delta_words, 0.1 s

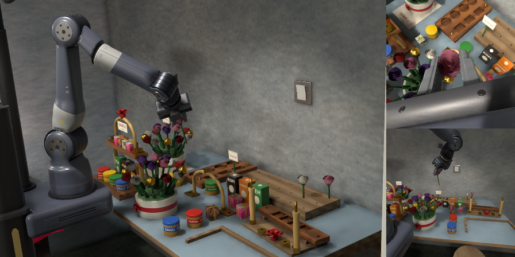R -75 396 1669, 13 66 74, 98 -22 2, 27. Base. Camera 1557, -2 25 97, 100 7 0

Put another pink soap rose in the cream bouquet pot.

R left 55 down 3 near 3 ccw 8 close 5 B500500500
